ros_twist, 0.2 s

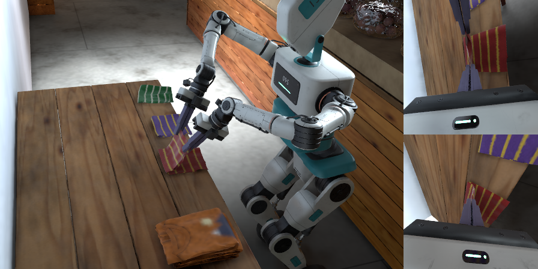R 561 -44 894, 50 34 -80, -85 -1 -53, 2. L 561 76 894, 51 -32 -80, -85 -1 -53, 3. Base. Camera 998 1445 1864, -29 -80 -53, -95 31 6

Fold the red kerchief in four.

right_twist: {linear: {x: -0.067, y: -0.001, z: -0.048}, angular: {x: 0.00, y: -0.22, z: 0.00}}
right_gripper: {position: 0.001}
left_twist: {linear: {x: -0.065, y: 0.001, z: -0.046}, angular: {x: 0.00, y: -0.22, z: 0.00}}
left_gripper: {position: 0.001}
cmd_vel: {linear: {x: 0.000, y: 0.000}, angular: {z: 0.00}}
